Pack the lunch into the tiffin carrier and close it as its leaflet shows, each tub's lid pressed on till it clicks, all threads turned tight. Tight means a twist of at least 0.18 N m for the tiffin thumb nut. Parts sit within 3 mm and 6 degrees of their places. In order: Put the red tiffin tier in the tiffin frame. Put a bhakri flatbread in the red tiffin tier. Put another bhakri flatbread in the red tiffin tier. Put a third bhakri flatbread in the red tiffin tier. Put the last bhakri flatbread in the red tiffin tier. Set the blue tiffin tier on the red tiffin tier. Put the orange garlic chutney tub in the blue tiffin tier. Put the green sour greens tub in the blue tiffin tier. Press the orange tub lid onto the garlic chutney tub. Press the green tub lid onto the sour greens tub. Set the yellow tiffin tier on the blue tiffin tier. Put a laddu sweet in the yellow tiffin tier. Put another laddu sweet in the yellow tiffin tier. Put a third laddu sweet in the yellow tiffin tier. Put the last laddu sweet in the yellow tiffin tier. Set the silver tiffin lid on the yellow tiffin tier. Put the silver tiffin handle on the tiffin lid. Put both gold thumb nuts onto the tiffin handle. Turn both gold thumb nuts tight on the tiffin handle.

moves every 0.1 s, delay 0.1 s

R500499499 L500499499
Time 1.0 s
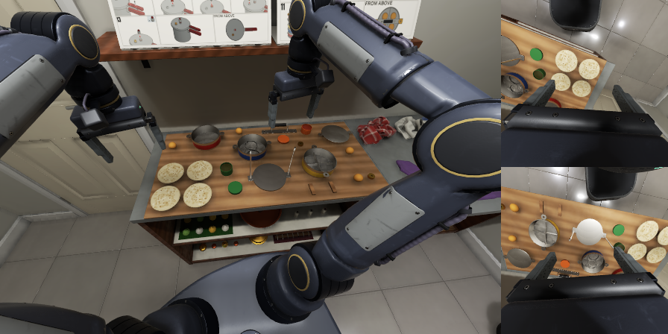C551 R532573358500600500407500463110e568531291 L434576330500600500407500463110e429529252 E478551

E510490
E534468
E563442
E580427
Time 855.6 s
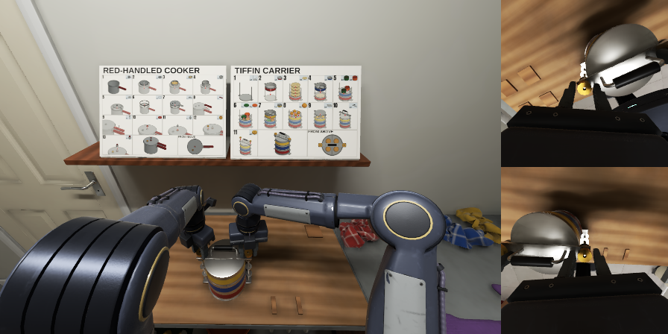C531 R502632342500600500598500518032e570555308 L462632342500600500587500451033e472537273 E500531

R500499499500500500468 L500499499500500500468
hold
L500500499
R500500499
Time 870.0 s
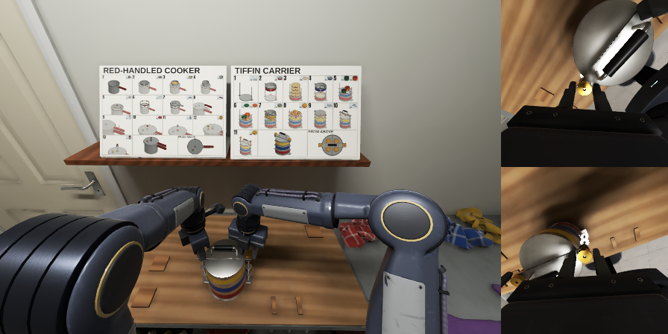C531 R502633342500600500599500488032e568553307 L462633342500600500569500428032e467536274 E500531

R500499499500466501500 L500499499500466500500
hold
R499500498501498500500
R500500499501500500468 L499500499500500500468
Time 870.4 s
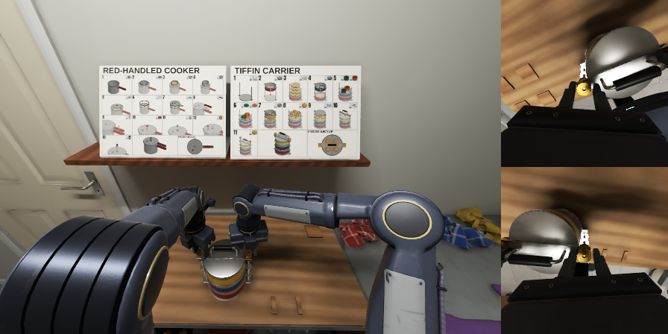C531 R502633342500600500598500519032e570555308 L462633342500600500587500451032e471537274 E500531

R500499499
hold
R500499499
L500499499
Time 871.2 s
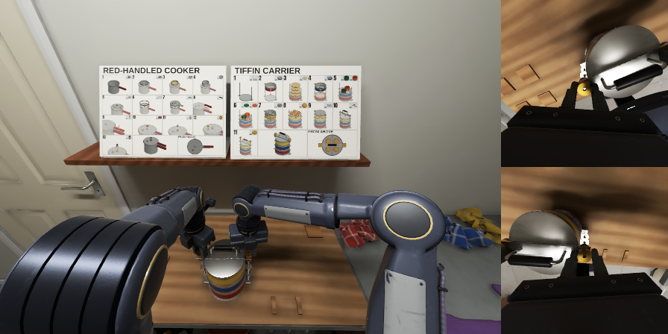C531 R502633342500600500600500506026e569554307 L462633342500600500580500441026e469536274 E500531

R500499499500551500500 L500499499500550500500
R500499499500553500500 L500499499501553500500
R500499499500552500500 L500499499501553500500
R500499499500554500500 L500499499500554500500
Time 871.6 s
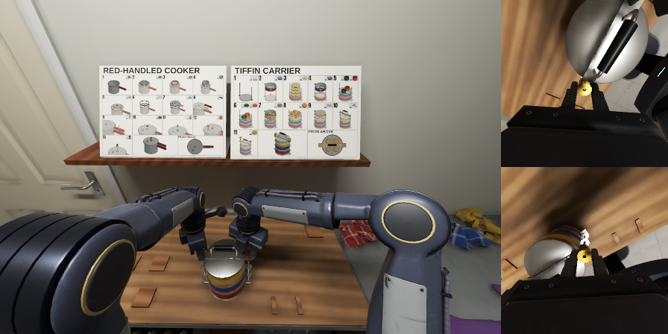C531 R502633342500600500578500437026e565550303 L462633342500600500519500402026e459535274 E500531

R500499499500554500500 L500499499500553500500
R500499499500553500500 L500499499500553500500
R500499499500554500500 L500499499500554499500
R500499499500553500500 L500499499500553499500
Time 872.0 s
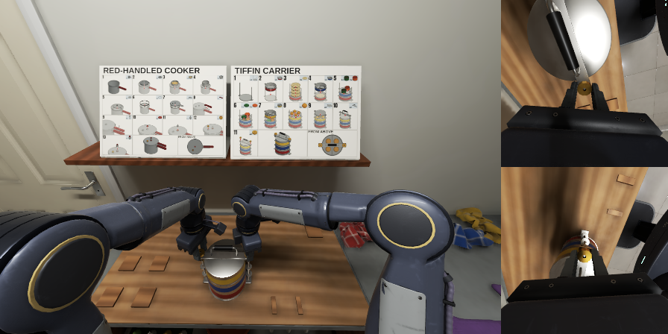C531 R502633342500600500511500401026e561547299 L462633342500600500445500417026e451535275 E500531

R500499499500553500500e493496495 L500499499500553500500
R500499499500553500500 L500499499500554500500
R500499499500554500500 L500499499500554500500
R500499499500553500500 L500499499500553500500
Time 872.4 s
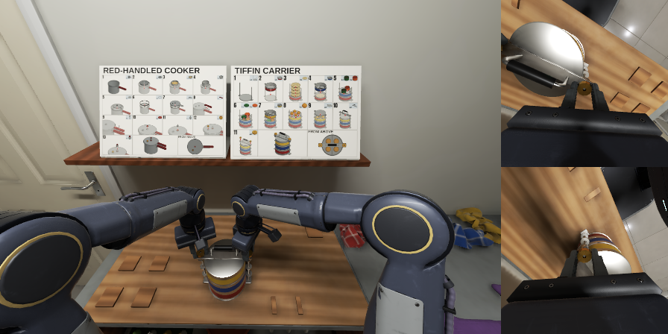C531 R502633342500600500438500421026e558545296 L462633342500600500402500480026e446536276 E500531

R500499499500553500500 L500499499500552500500
R500499499500553500500 L500499499500553500500
R500499499500554500500 L500499499500554500500e494501502
R500499499500552500500 L500499499500552500500
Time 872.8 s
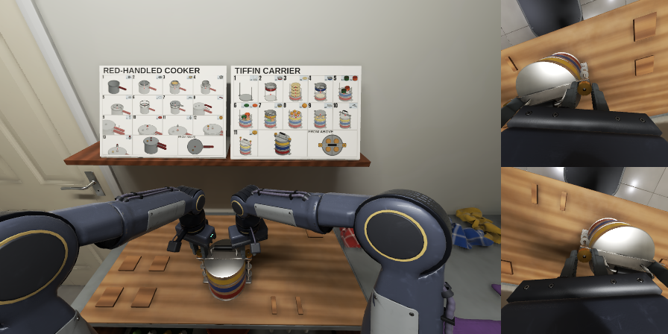C531 R502633342500600500401500486026e554542293 L462633342500600500415500553026e442537276 E500531

R500500499500554500500 L500499499500554500500
R500500499500553500500 L500499499500553500500
R500500499500553500500 L500499499500553500500
R500500499500553500500 L501500499500553500500
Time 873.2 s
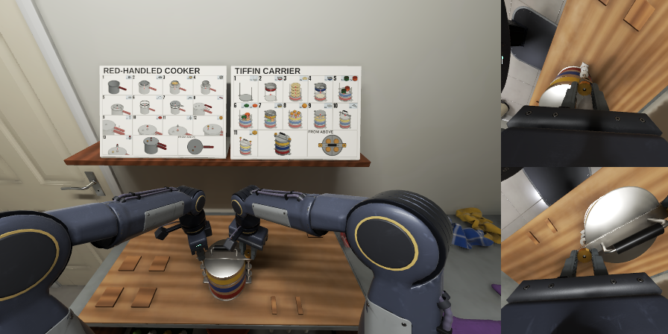C531 R502633342500600499419500559026e549541290 L462633342500600500475500597026e439537277 E500531

R500500499500554500500 L501500499500554500500
R500500499501550500500 L500500499500550500500
R500500499501532500500 L500500499500532500500
R500499500500513500500 L500499498500514500500
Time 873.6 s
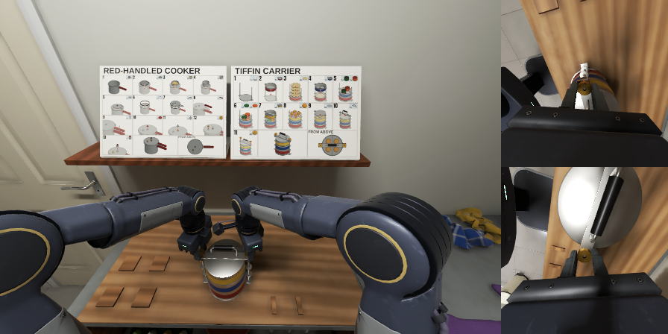C531 R502634342500600500471500596026e545540286 L462633343500600500539500592026e436538278 E500531

hold
R501499500
R501499500500503500500 L501499498500503500500
R501499500500515500500 L501499498500515500500
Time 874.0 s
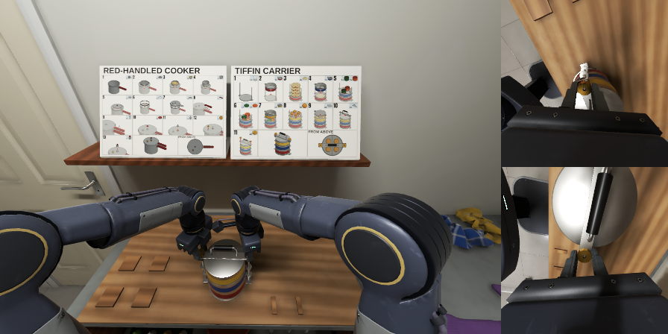C531 R502633342500600499474501597025e545540286 L462633342500600500542500591026e436538278 E500531

R501499500501526500500 L501499498499526500500
R500499500501522500500 L500499498499521500500
L500500499500509500500
L500500498
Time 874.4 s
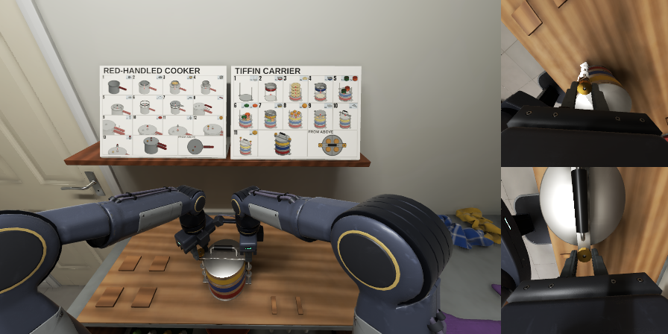C531 R502633342500600499499501600026e543540285 L462633342500600500563500578026e435539278 E500531

hold
R500499500500501500510 L500500498500501500510
R500499500500501500506 L500500498500501500506
hold
hold
